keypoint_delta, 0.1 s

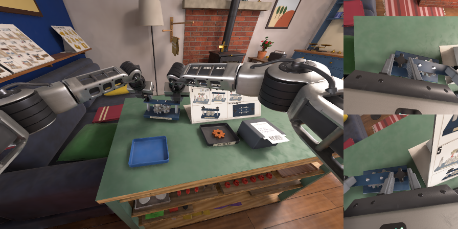R 27 295 535, 4 80 60, 100 0 -6, 35. L -135 295 557, 8 80 59, 99 0 -13, 35. Base. Head -1 36. Camera 414, 0 60 80, 100 0 0

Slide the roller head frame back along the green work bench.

R491490522510496503490496504 L492491522489496505511496502 B500500500 E501500
